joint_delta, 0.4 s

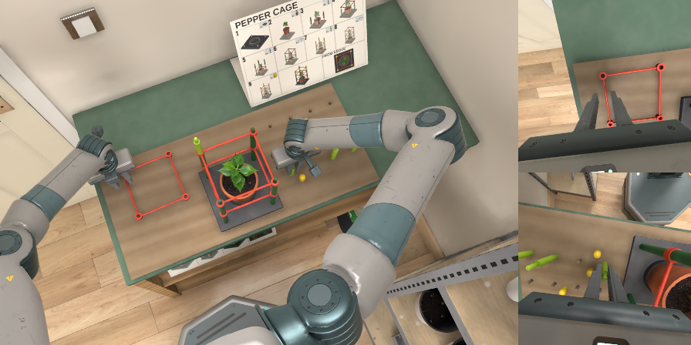R joints 62 70 -104 105 -114 54 55, 439 -466 66, 0 0 -100, 17 99 0, 15. L joints 73 -1 -116 51 92 -60 46, 674 -21 62, 0 0 -100, -16 -99 0, 30. Torso joints 911. Base. Camera 114 -140 1428, 26 -16 -95, -54 -84 0

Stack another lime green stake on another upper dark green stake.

R550544525568531570494486 L500500500501500500501500 B500500500
